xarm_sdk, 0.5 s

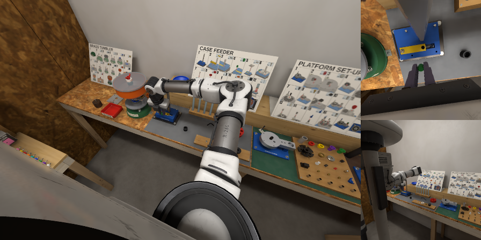R 705 334 94, 17 1 -99, 7 -100 0, 15. Base. Camera 242 29 674, 60 24 -77, 37 -93 0
arm.set_servo_cartesian([705.0, 333.7, 94.0, 179.8, -9.9, 3.9])
arm.set_gripper_position(116)
base.move(0.0, 0.0, 0.0)

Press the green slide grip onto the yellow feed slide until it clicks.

arm.set_servo_cartesian([749.0, 384.1, 82.4, 179.9, -10.2, 0.3])
arm.set_gripper_position(72)
base.move(0.0, -0.1, 0.0)
